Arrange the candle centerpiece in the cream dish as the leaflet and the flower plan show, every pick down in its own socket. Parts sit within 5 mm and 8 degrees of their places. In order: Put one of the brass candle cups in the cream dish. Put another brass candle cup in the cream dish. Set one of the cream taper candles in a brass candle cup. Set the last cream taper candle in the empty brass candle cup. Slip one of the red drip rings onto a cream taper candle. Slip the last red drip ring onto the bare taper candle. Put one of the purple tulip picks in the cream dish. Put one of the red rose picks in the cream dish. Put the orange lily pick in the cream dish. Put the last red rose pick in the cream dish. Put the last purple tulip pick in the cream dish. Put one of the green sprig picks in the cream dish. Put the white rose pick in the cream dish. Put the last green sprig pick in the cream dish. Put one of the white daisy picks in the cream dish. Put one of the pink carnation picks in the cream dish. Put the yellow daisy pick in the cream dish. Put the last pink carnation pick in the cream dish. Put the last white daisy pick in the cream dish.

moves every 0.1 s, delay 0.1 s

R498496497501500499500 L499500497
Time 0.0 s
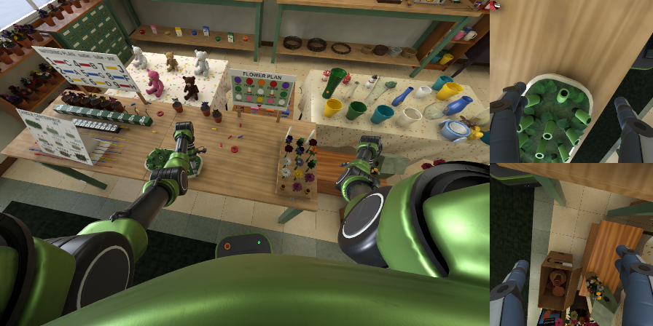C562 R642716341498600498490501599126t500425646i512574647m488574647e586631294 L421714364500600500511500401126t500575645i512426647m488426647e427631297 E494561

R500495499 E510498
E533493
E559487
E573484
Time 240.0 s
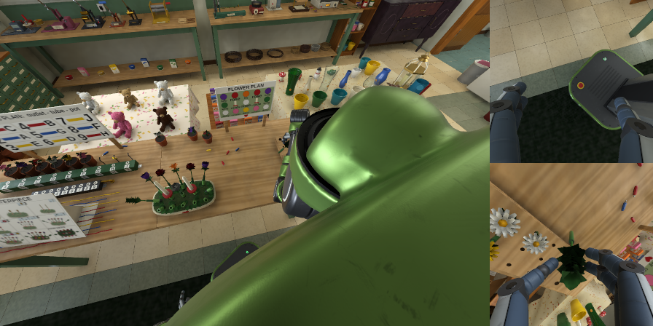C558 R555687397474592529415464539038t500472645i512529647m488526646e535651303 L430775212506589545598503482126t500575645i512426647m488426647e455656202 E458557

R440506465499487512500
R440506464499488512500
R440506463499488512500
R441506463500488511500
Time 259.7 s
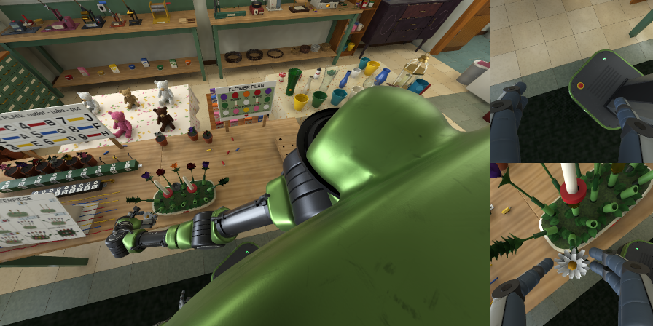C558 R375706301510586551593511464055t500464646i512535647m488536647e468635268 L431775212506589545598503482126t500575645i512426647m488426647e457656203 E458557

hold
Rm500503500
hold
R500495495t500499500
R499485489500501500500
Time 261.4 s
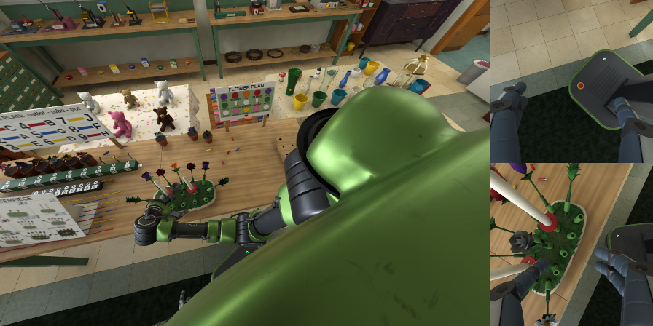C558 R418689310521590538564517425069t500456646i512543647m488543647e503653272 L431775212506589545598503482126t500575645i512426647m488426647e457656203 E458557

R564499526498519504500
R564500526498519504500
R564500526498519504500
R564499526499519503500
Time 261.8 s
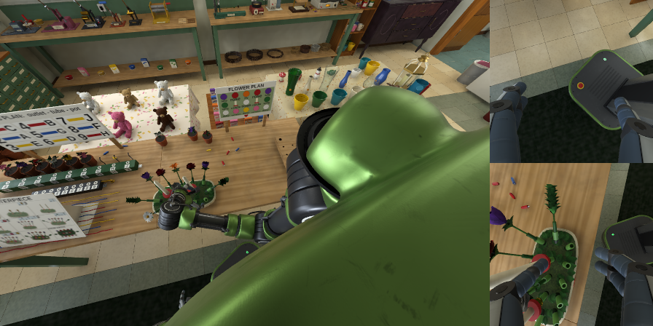C558 R440688320524592530545517412069t500456646i512543647m488543647e518656273 L431775212506589545598503482126t500575645i512426647m488426647e457656203 E458557

R564498526499519503500
R564498526499519503500
R563498526498519503500
R563499526498519503500
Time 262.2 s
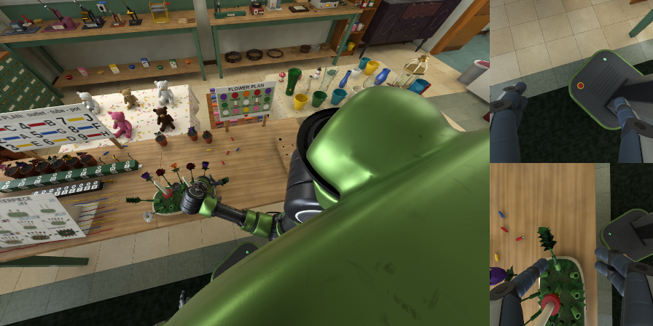C558 R465688330526594521521516404069t500456646i512543647m488543647e535656270 L431775212506589545598503482126t500575645i512426647m488426647e456656203 E458557

R563499526498519503500
R564499526499519504500
R564499526499519504500
R564499525499519504500
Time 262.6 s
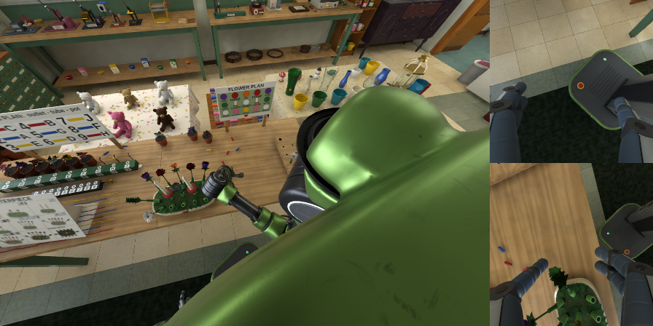C558 R483687338525596513501514401069t500456646i512543647m488543647e540655264 L431775212506589545598503482126t500575645i512426647m488426647e456656203 E458557

R565500524499519504500
R565501523499518504500
R566502522500518504500
R567502520500518505500
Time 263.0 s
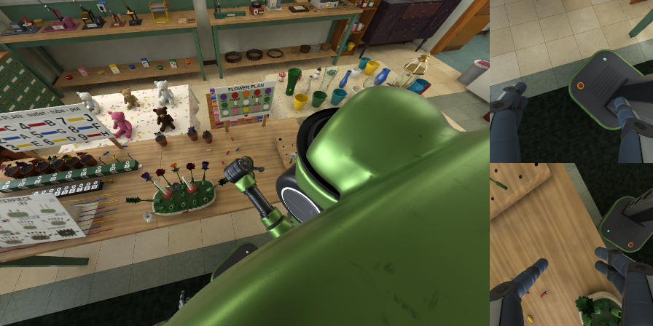C558 R506687347521597506478511403069t500456646i512543647m488543647e540654256 L430775212506589545598503482126t500575645i512426647m488426647e456656203 E458557

R568502519501518505500
R569502517502518505500
R569503516502518505500
R569504514503518506500
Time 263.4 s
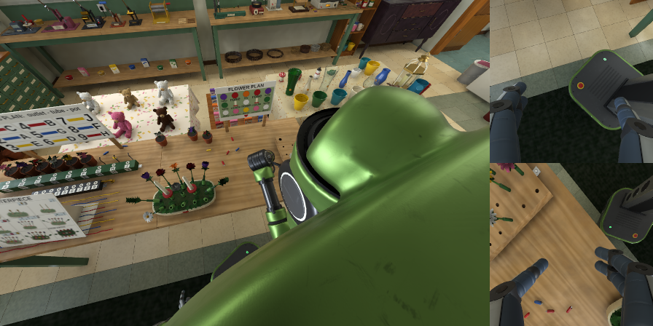C558 R531688355514599501455508411069t500456646i512543647m488543647e531654253 L430775212506589545598503482126t500575645i512426647m488426647e456656203 E458557

R570504513503518506500
R570504512504517506500
R571505511504517506500
R571506509505516506500
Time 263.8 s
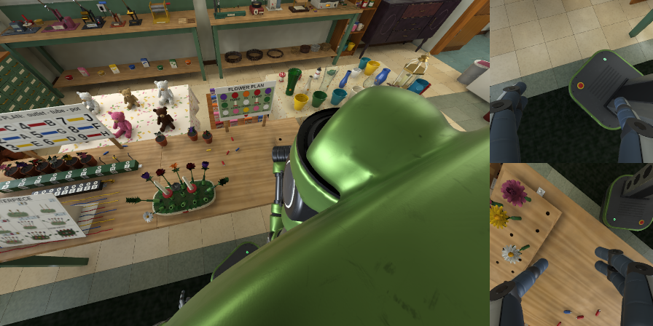C558 R552689359507600502439506421069t500456646i512543647m488543647e526655258 L430775212506589545598503482126t500575645i512426647m488426647e456656203 E458557

R571509508505516506500
R571512506506516506500
R569517505506516507500
R566522504506517507500
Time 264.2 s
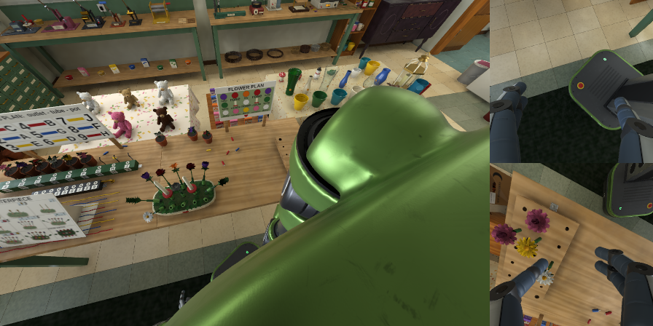C558 R575691362500600506424504435069t500456646i512543647m488543647e525656268 L430775212506589545598503482126t500575645i512426647m488426647e456656203 E458557

R556527504505515506500
R541530503503511505500
R525525501502507503500
R512515500
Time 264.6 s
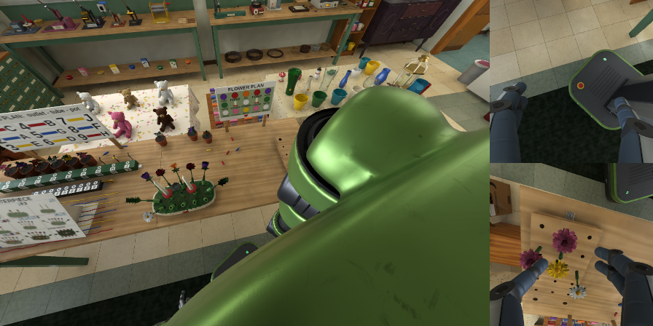C558 R595701364492599513413500450069t500456646i512543647m488543647e531656277 L430775212506589545598503482126t500575645i512426647m488426647e456656202 E458557

hold
R501502498
hold
hold
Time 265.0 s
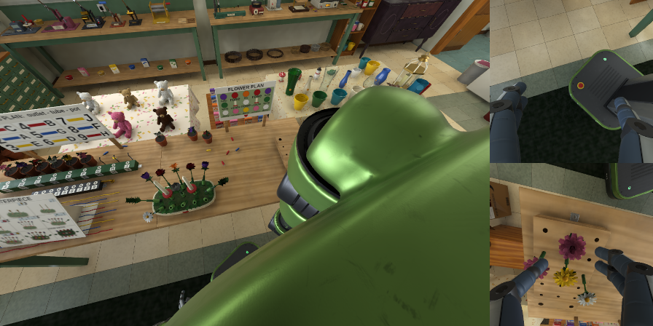C558 R597704364492599514412500452069t500456646i512543647m488543647e532656278 L430775212506589545598503482126t500575645i512426647m488426647e456656202 E458557

hold
hold
R501500498
R501499498
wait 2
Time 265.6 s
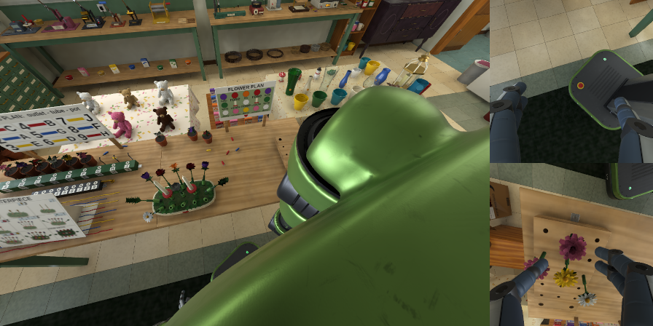C558 R597704364492599514412500452069t500456646i512543647m488543647e532656278 L430775212506589545598503482126t500575645i512426647m488426647e456656202 E458557

hold
R498508500
R496515501
R496521501
R498522499
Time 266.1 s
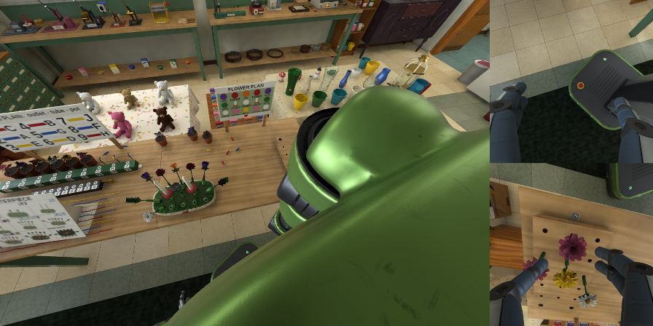C558 R597706365492599514412500452069t500456646i512543647m488543647e532656278 L430775212506589545598503482126t500575645i512426647m488426647e456656203 E458557

R499522498
R499521498501500500500
R500515498
hold
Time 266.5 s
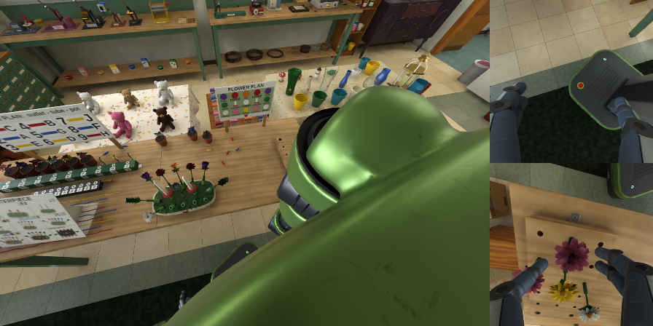C558 R596713365492599514412500452069t500456646i512543647m488543647e532656277 L430775212506589545598503482126t500575645i512426647m488426647e456656202 E458557

hold
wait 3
Rt500504500i500496500m500496500
Rt500505500i500495500m500495500
Ri500495500m500495500
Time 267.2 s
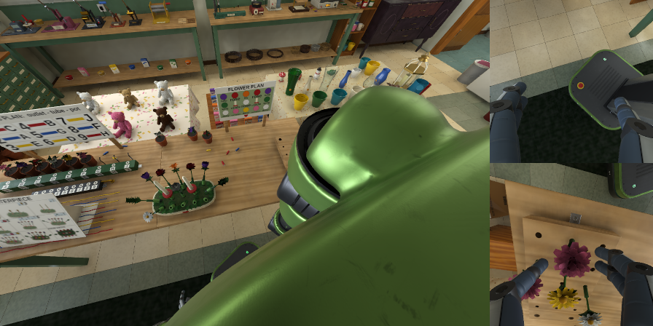C558 R596715365492599514412500452069t500457646i512543647m488542647e532656277 L430775212506589545598503482126t500575645i512426647m488426647e456656203 E458557

Rt500505500i500495500m500495500
Rt500505500i500495500m500495500
Rt500505500i500495500m500495500
Rt500505500i500495500m500495500
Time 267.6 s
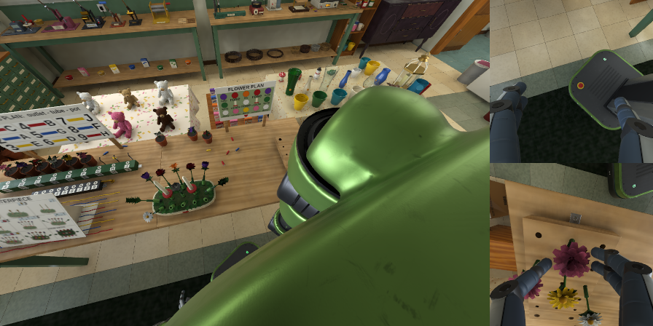C558 R596715365492599514412500452056t500463646i512536647m488536647e532656277 L430775212506589545598503482126t500575645i512426647m488426647e456656203 E458557

Rt500500499i500499500m500495500
Rm500495500
Rt500504499i500498499m500499499
Rt500509499i500495499m500498499
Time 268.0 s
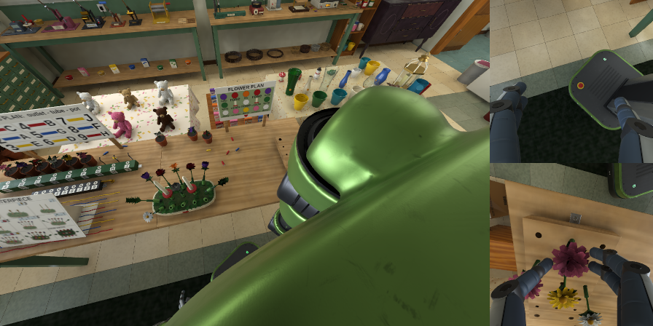C558 R596715365492599514412500452053t500463645i512535647m488532647e532656277 L430775212506589545598503482126t500575645i512426647m488426647e456656203 E458557

R500500498t500508499
R500498498m500497500
R499488498m500496500
R499477498
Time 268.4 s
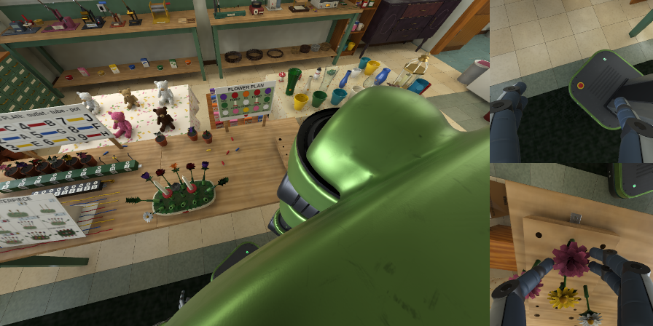C558 R596715365492599514412500452051t500466645i512535646m488533646e532656277 L430775212506589545598503482126t500575645i512426647m488426647e456656202 E458557

R497468497
R493464496499499500500
R478463495498498499500
R463465493498497498500
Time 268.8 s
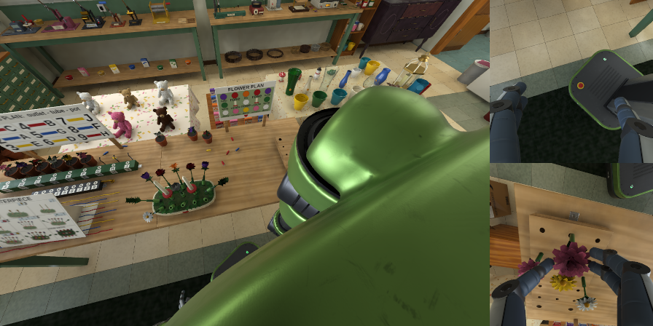C558 R595705365493599514412500452051t500466645i512535647m488532647e531656277 L430775212506589545598503482126t500575645i512426647m488426647e456656202 E458557

R448471491497496497500
R439478489496496497500
R434484488496496497500
R432489488497496497500
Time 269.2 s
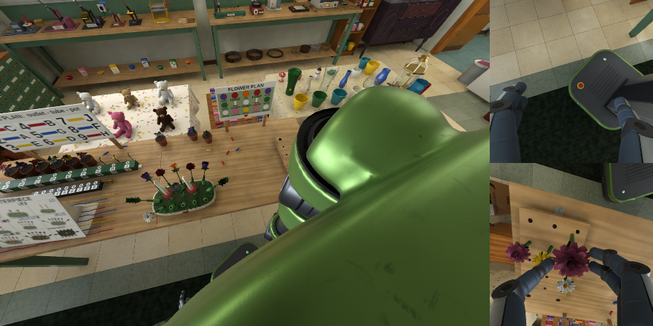C558 R580695363496599510415502448051t500466645i512535647m488532647e526656270 L430775212506589545598503482126t500575645i512426647m488426647e456656202 E458557

R432492487497495497500
R432494486498495497500
R432495485498495497500
R432496484499495497500
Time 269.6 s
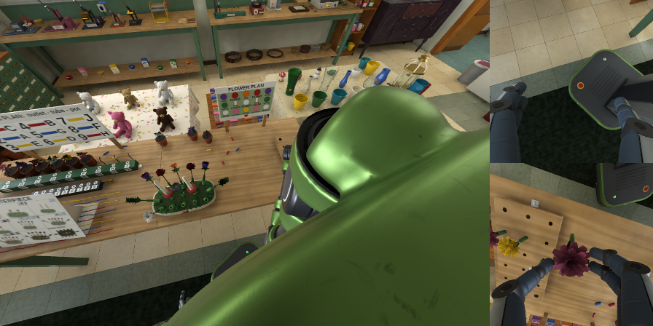C558 R557691359500600507417504444051t500466645i512535647m488532647e525656260 L430775212506589545598503482126t500575645i512426647m488426647e456656203 E458557

R431496482500494498500
R432497481501493498500
R432497479502492498500
R432498478502492498500
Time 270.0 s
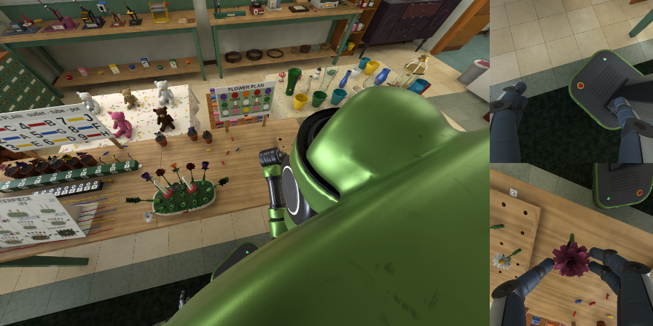C558 R534689354504600507422507438051t500466645i512535647m488532647e531654253 L430775212506589545598503482126t500575645i512426647m488426647e456656203 E458557

R432499476503492498500
R432499475504491498500
R433500473505491499500
R434500472506490499500
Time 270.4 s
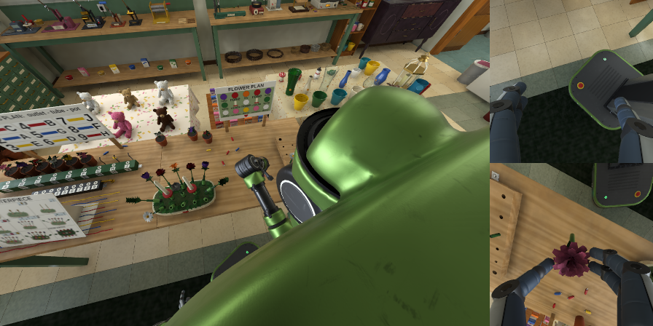C558 R508688346507599512429513431051t500466645i512535647m488532647e541654255 L430775212506589545598503482126t500575645i512426647m488426647e456656203 E458557

R434500470507490500500
R434500469507489500500
R434501469507489500500
R434501469507489500500
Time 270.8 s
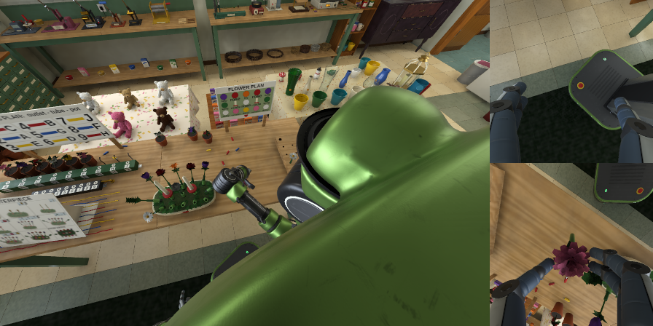C558 R489688338506598520437520425051t500466645i512535647m488532647e543655261 L430775212506589545598503482126t500575645i512426647m488426647e456656203 E458557

R434501469507489500500
R434501468507489500500
R435501468507488500500
R435501468507488500500
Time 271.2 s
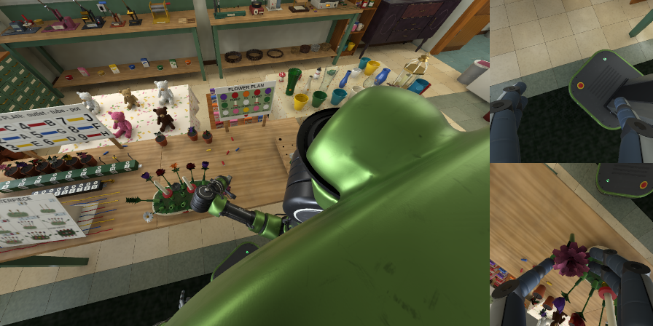C558 R464687327504595531448528419051t500466645i512535647m488532647e533656271 L431775212506589545598503482126t500575645i512426647m488426647e456656203 E458557

R435501467507489500500
R436501467507489500500
R437501467507489500500
R437502467507489501500
